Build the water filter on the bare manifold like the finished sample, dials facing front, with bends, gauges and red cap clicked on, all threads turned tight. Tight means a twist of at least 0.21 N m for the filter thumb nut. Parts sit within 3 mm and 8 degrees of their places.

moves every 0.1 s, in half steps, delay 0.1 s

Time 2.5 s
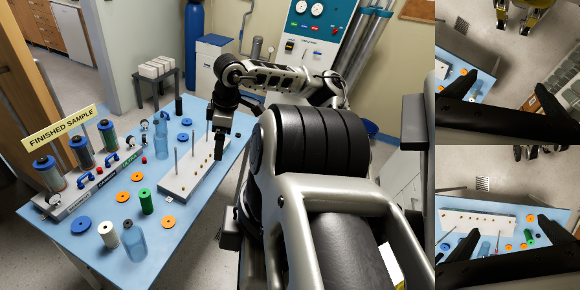C541 R511604367500600500486500401110e579565385 L517579274500600500487500401110e518538203

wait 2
R501500502500502500500
R500502504498508501500
R502504508497514502500
R502508512495516503500e514510504
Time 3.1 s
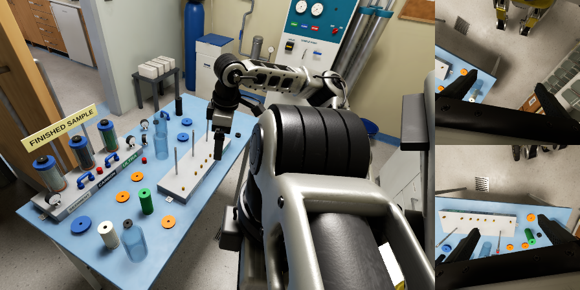C541 R511605368499600498481498402110e580566385 L517579274500600500487500401110e518538203

R503510514493520504500e518510504
R502510515492526507500e519514505
R502512515490530506500e520518507
R502516515489534504500e518522508
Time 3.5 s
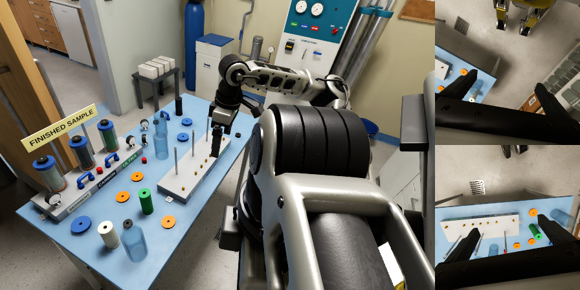C541 R512607371494600493463491407110e584569386 L517579274500600500487500401110e518538203

R500520516487536505500e521528509
R497522515485538506500e521532509
R495524512482540505500e517536509
R491528509479542503500e514536508
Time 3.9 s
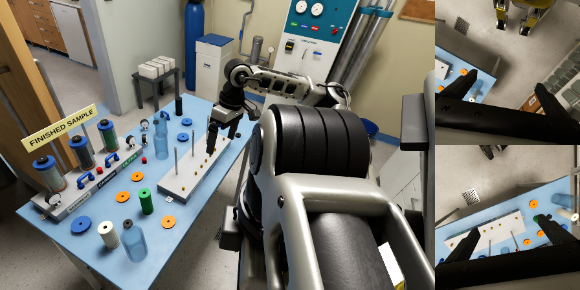C541 R511612374487598484439479424110e588576388 L517579274500600500487500401110e518538203

R489532504476544502500e509540509
R483534498475544500500e505546509
R476534490475542500500e499544507
R472534483474540498500e492544507
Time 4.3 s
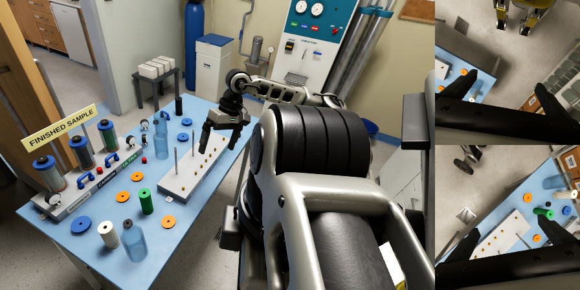C541 R508619374478593471418466453110e589586390 L517579274500600500487500401110e518538203

R469534476472540495500e486544508
R462532469471538493500e478544505
R457528460473536492500e471542502
R454526455474534490500e466534501 Le502498499
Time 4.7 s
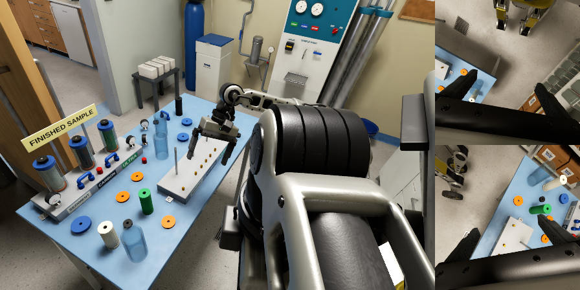C541 R499626367472587459408464487110e585596391 L517579274500600500487500401110e518538203

R453522448475532489500e459528500
R445516439474532487500e452526499
R448514435478528485500e451514498
R453508437481526483500e447504495
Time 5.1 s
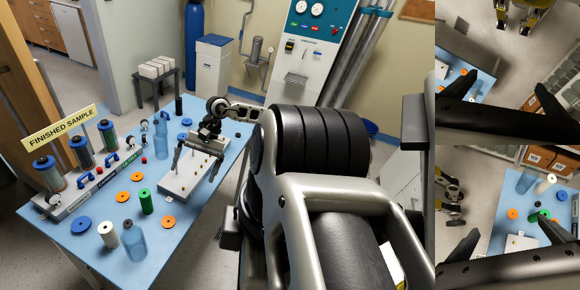C541 R488630355470581450405474514110e575601391 L517579274500600500487500401110e519538203

R455504436484524484500e446498493
R458502436487522484500e449496491
R460500440490522485500e451488491
R464498444494522485500e450478489
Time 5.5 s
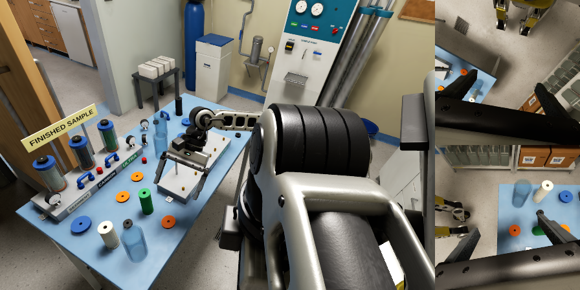C541 R478631341471580447406488532110e563600389 L517579274500600500487500401110e519538203

R467494450497522486500e455472489
R470494455499522487500e458468487 Le499500498
R474494462502522487500e464466485
R476492470503522489500e469462485
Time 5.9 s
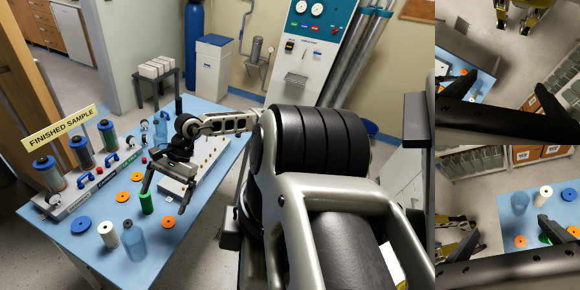C541 R472630331471582451412498548110e553593386 L517579274500600500487500401110e518538203

R477492476502520492500e473460485
R480492481503520494500e475462484
R483492486506520494500e481464486
R484492493506518494500e486464487
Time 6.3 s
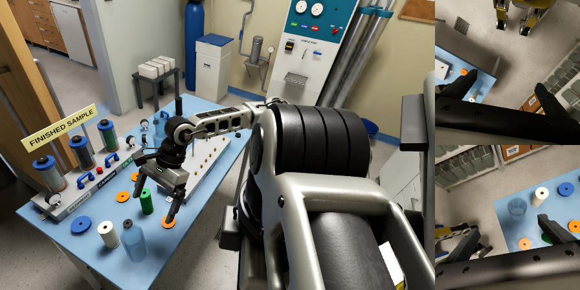C541 R467628327469586458421501561110e548584383 L517579274500600500487500401110e519538203

R486492496504516495500e491466489
R488494500505516497500e494470490
R489494501504514500500e494474490
R492494502503512498500e498478492
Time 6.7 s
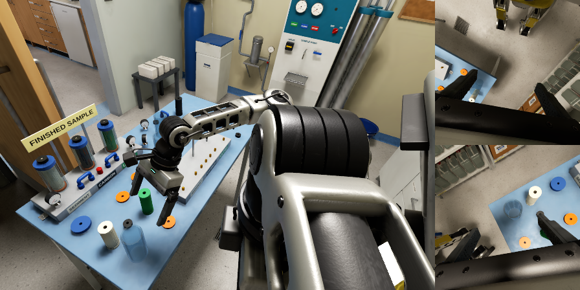C541 R464626326467588465429501570110e546578380 L517579274500600500487500401110e519538203

R495494503502510499500e499482494
R495496503502506499500
R498498501
R500500500500502500500
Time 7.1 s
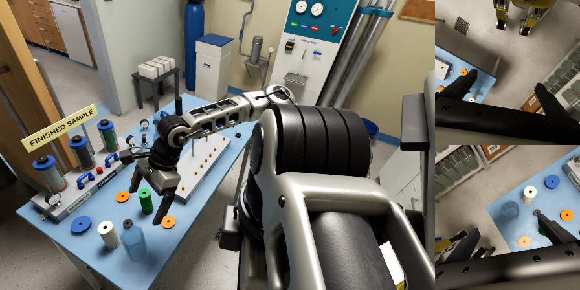C541 R463626327466588468432500574110e545575379 L517579274500600500487500401110e519538203

hold
hold
hold
B500500496
B500500489
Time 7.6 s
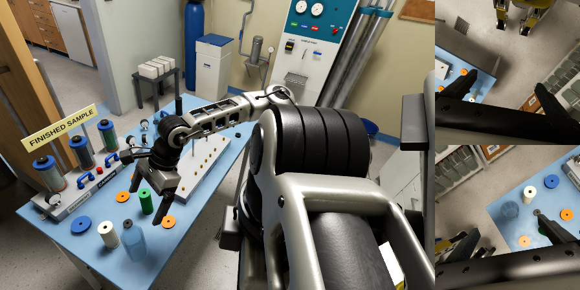C541 R464626327465588468433500574110e546575380 L517579274500600500486500401110e518538203

B500500481
B500500473
R501500502 B500500465
B500500457
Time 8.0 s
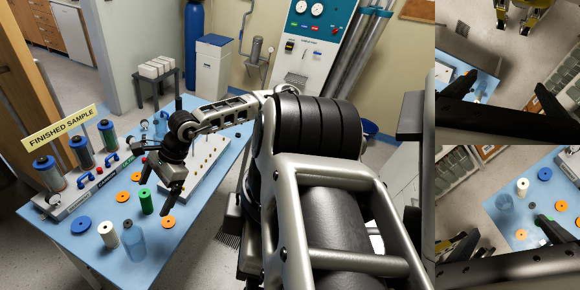C541 R469626337463588471439500580110e556575382 L518579280500600500478500402110e514538209

R501500502 L501500502 B500500451
B500500444
R501500502 B500500438
B500500433
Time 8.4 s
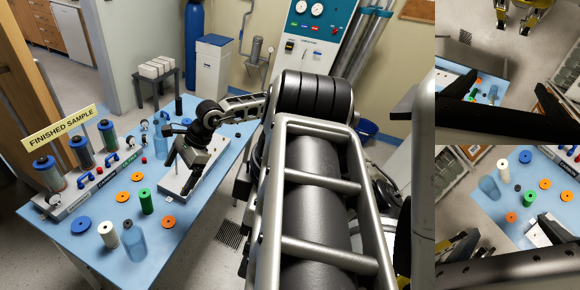C541 R484626355458588478454500589110e577575386 L523579291500600500462500407110e507538222

B500500429
B500500426
B500500423
B500500420
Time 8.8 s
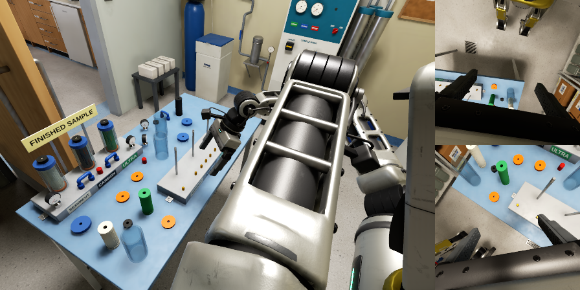C541 R508626376454588488475500597110e606575384 L531579304500600500442500418110e500538241

B500500419
B500500419
B500500419
B500500420
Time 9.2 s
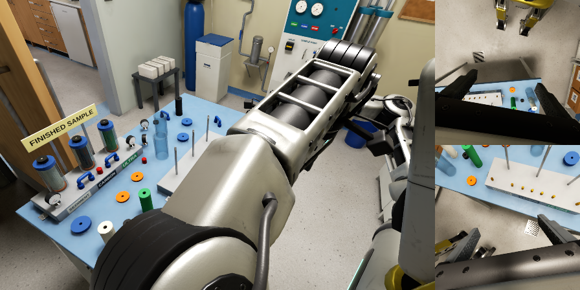C541 R540626391453588499500500600110e636575375 L544579316500600500424500435110e498538262

B500500423
B500500426
L500500500 B500500430
B500500434
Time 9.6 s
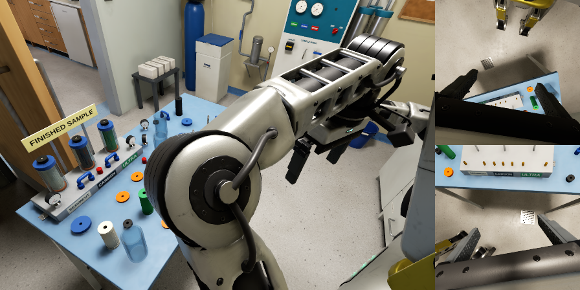C541 R571626398454588510523500597110e661575361 L558579324500600500411500454110e501538282

B500500439
B500500445
B500500452
B500500459
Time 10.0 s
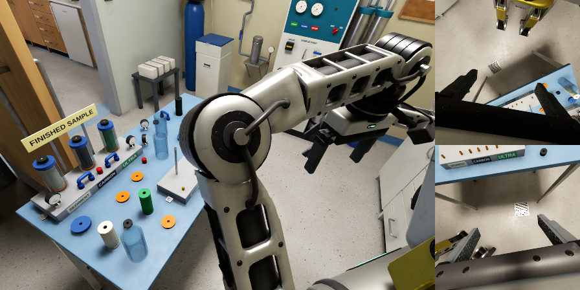C541 R595626399456588518539500592110e677575346 L569579328500600500405500470110e506538297

R498500501 B500500466
B500500474
R497500499 B500500482
R497500499 L497500499 B500500490
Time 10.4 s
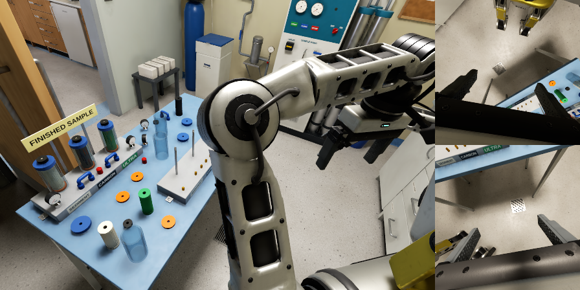C541 R606626397458588522547501588110e684575338 L575579329500600500402500478110e509538303

B502500497
B509500500
B520500501
B531500500
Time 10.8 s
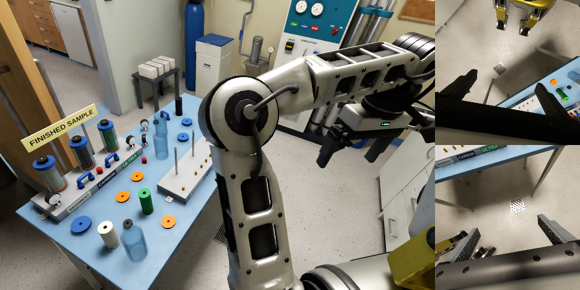C541 R606625401458588522547500588110e683575342 L575579332500600500402500479110e508538307

B541500500
B550500500
B556500500
B561500500
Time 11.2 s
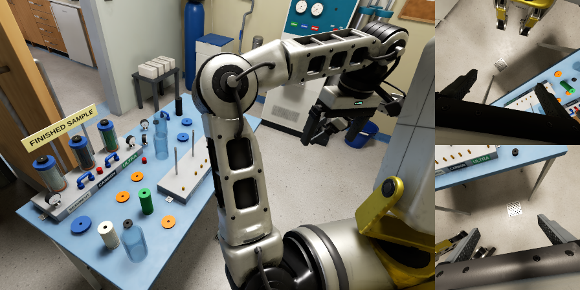C541 R602625422458588522547500588110e679575362 L570579353500600500402500479110e504538328

B564500500
B566500500
B565500500
B562500500
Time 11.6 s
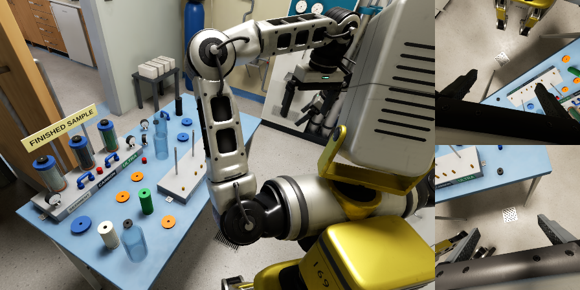C541 R596626450458588522547500588110e673575390 L564579382500600500402500479110e498538356

B557500500
B551500500
B543500500
B534500500
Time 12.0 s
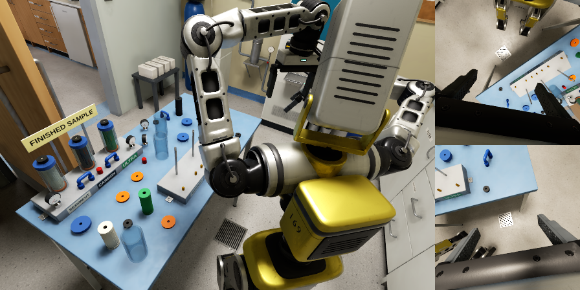C541 R591626473458588522547501588110e668575413 L559579405500600500402500479110e493538379

B524500500
B513500500
B504500501
B501500508
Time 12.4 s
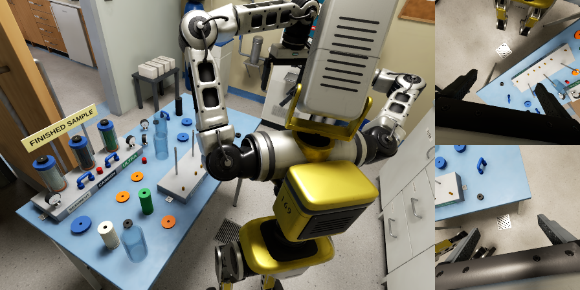C541 R589626480458588522547501588110e667575420 L558579412500600500402500479110e492538386

B502500519
B505500530
R497500502 B508500540
L498500501 B509500549
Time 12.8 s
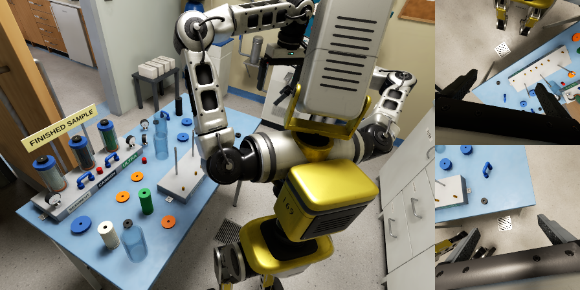C541 R577626482457588518539500592110e659575430 L552579412500600500404500471110e488538381

R497500502 B510500557
B511501564
R497500499502498499500 B512501569
L497500499 B513501574
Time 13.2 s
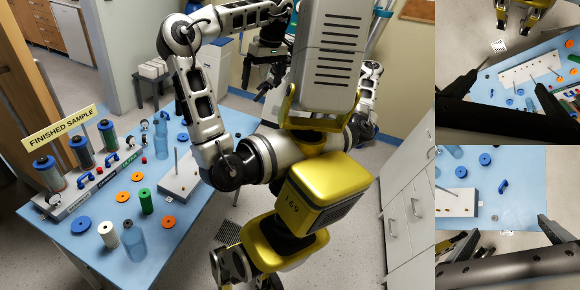C541 R548626486454588510520500598110e639575450 L537579412500600500412500453110e480538369

R500500500500500500500 B514501577
R500500500 B514501578
B513501577
B512501576
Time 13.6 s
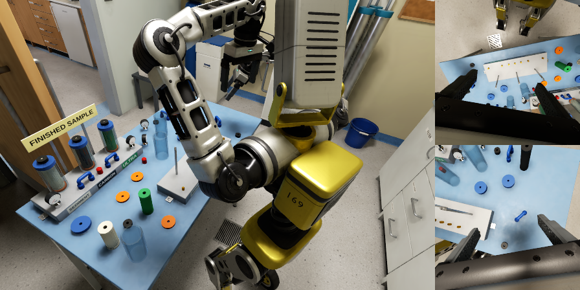C541 R512626483453588498497500600110e609575470 L519579408500600500425500433110e474538353

B512501573
B512501569
B511500563
B510500555
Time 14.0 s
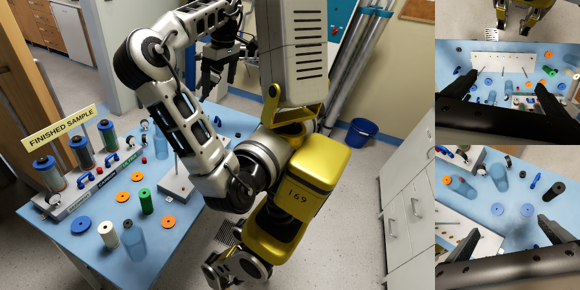C541 R482626473455588488475500597110e579575481 L504579401500600500441500419110e472538338

R503500501 B508500547
B506501538
L501500502 B505501529
R503498501 B503500518
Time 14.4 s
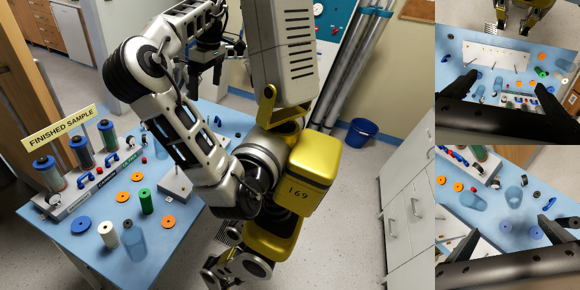C541 R466626464456588483464500593110e561575484 L497579396500600500452500412110e473538329

B501500508
R504500503
hold
L500500500
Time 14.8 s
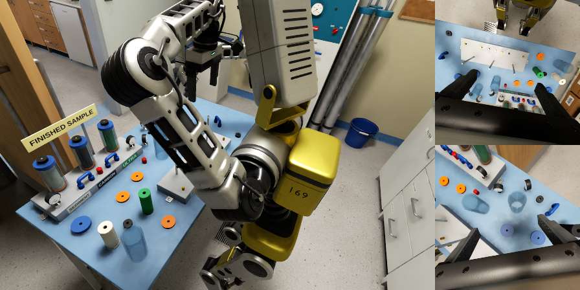C541 R465626463456588482463500593110e560575484 L496579395500600500453500412110e473538328

R498500501
hold
hold
hold
R494508485500498500460
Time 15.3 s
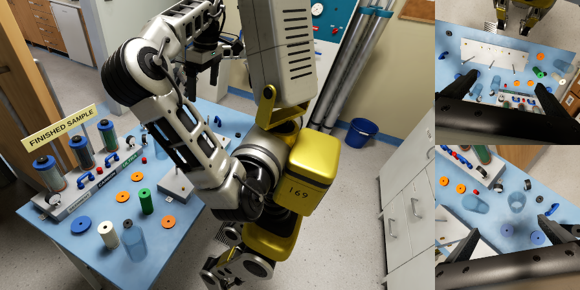C541 R464626463456588482463500593110e560575484 L496579395500600500453500412110e473538328

R486520467500496500460
R474532441500492500464
R462538420500490500500
R457538407500488500500
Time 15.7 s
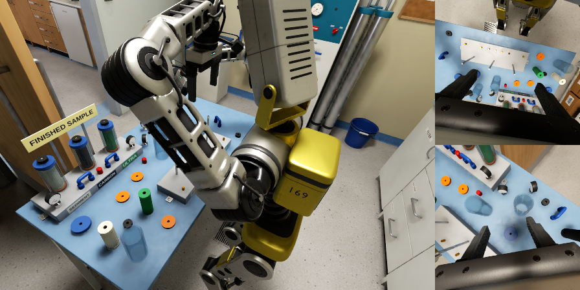C541 R460631454457588480458500591062e551575482 L496579395500600500453500412110e473538328

R457538403500488500500e427496472
R457536403500488500500e423496465
R457536403500488500500e422502459
R457538403500488500500e425510455
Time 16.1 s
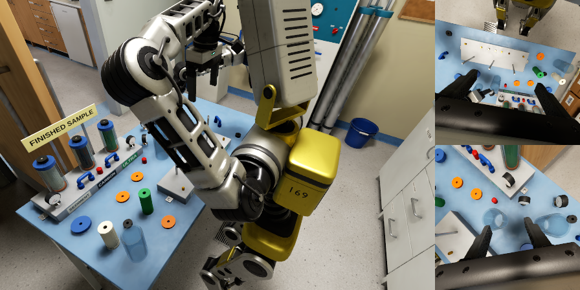C541 R450639433460589477450500587062e534575475 L496579395500600500453500412110e473538328

R458538404500486500500e427514451
R456540405499486503500e429518446
R458546409499488503500
R461556414500488500500
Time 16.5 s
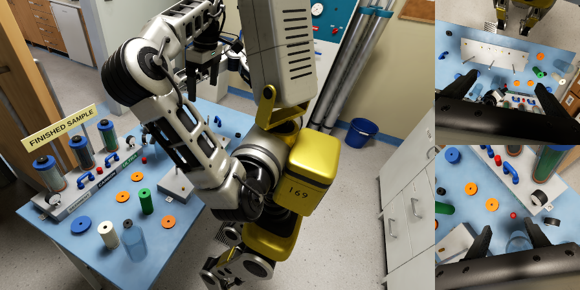C541 R440648411462588473442500581062e517580463 L496579395500600500453500412110e473538328

R464564419500488500500
R472578433500488500500
R480584452500490500500
R488570475499492503500
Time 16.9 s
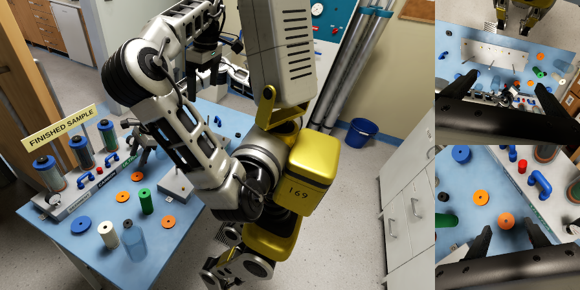C541 R433664395465589469435500576062e506592451 L496579395500600500453500412110e473538328

R496550493
R500526500500498500500
hold
hold
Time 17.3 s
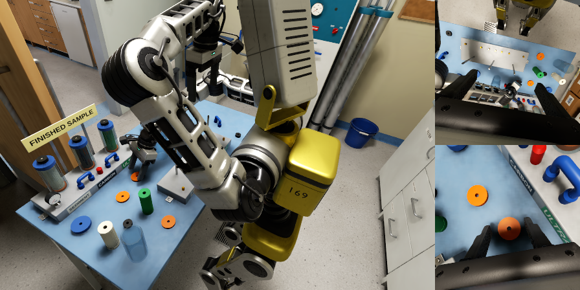C541 R432673393466588468432500573062e505596449 L496579395500600500453500412110e473538328

hold
hold
hold
R500510500
R500520500500500500495
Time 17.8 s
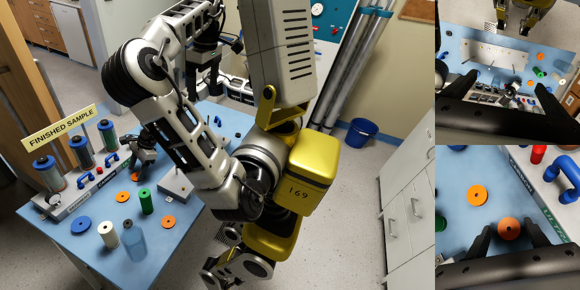C541 R432673393466588468432500574062e505597449 L496579395500600500453500412110e473538328

R500522500
R500518500
R500510500
R500504500
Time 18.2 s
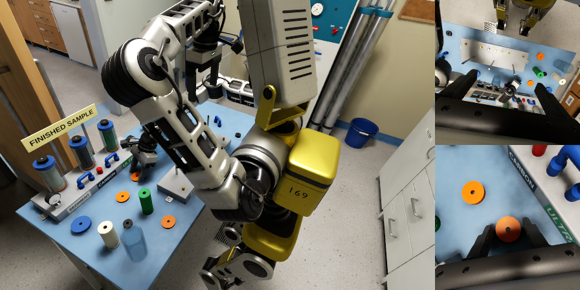C541 R432677393466588468432500574057e505599449 L496579395500600500453500412110e473538328

hold
hold
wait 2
R500500500500500500460
R500500500500500500460
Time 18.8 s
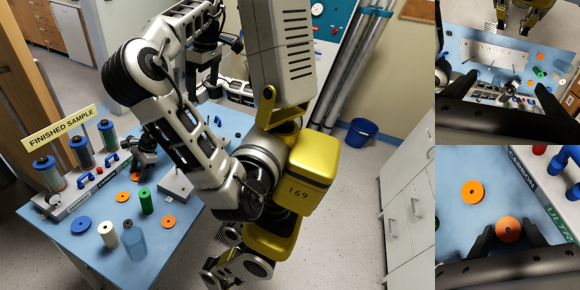C541 R432677393466588468432500574043e505599449 L496579395500600500453500412110e473538328

R500500500500500500460
R500500500500500500490
R500490500500500500490
R500474500500500500490
R507450505
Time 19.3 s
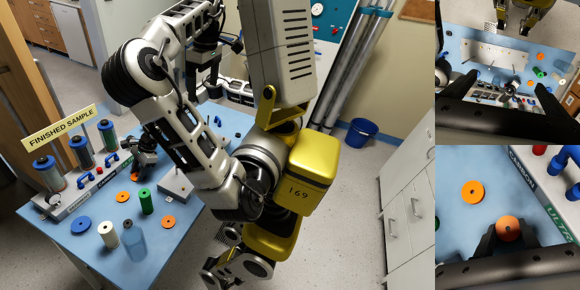C541 R432676393466588468432500573043e505598449 L496579395500600500453500412110e473538328

R520426516
R534414529e531432543
R548416537
R557424544
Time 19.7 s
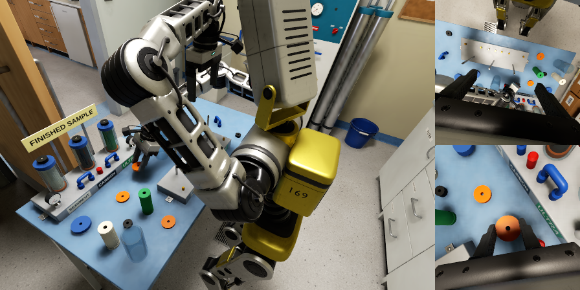C541 R438660397465588468432500574043e512584458 L496579395500600500453500412110e473538328

R564430549
R569434553
R572440556
R573444558
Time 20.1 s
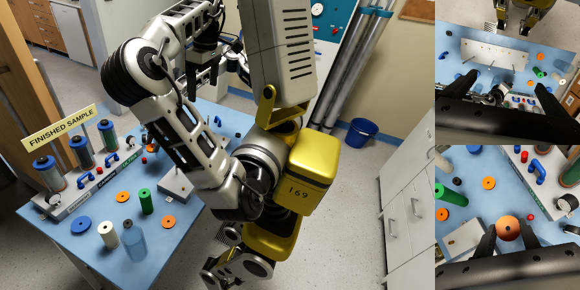C541 R452644408465588468432500574043e528575471 L496579395500600500453500412110e473538328

R573448558
R576454558
R578458562e600494540
R579460564e606500535
